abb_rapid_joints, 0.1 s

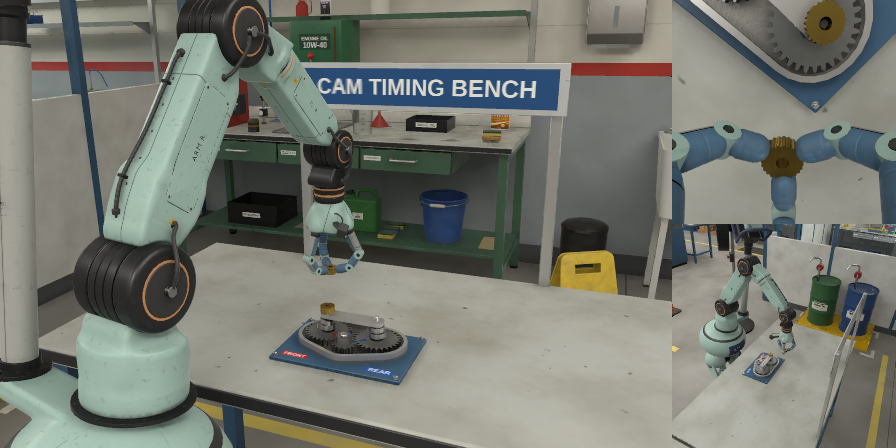R joints -4 19 107 0 46 -109, 450 37 112, 0 1 -100, -39 92 1, 22, tips 0 -20 131, 16 9 131, -16 9 132. Torso joints 276. Base. Camera -507 -695 581, 77 57 -29, 59 -80 -2
MoveAbsJ [-4.2,19.1,107.5,0.4,45.6,-108.9], vmax, fine, tool0;
g_MoveTo 21.6;
Set_thumb [0.0,-19.6,131.5];
Set_index [15.8,8.5,131.2];
Set_middle [-16.4,9.3,131.8];
Set_torso [276.0];
Set_base [0.0,0.0,0.0];

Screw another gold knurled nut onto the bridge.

MoveAbsJ [3.3,16.7,112.0,1.1,43.7,-130.3], vmax, fine, tool0;
g_MoveTo 6.9;
Set_thumb [0.0,-4.8,121.5];
Set_index [-4.2,-2.6,115.2];
Set_middle [3.7,-2.8,114.8];
